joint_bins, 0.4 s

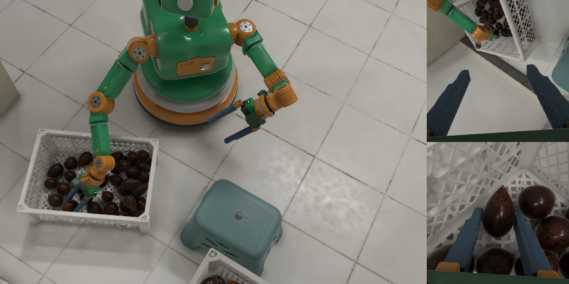R joints 37 49 -45 56 15 -60 -94, 427 -512 36, 28 -65 -71, -92 -39 0, 42. L joints 81 17 -25 69 95 -103 23, 418 5 383, 0 -81 -59, 50 51 -70, 80. Torso joints 28. Camera 1028 -263 1596, -42 17 -89, 25 97 7

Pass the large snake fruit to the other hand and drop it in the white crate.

128 124 127 120 126 133 129 126 128 128 128 128 128 128 128 254 128
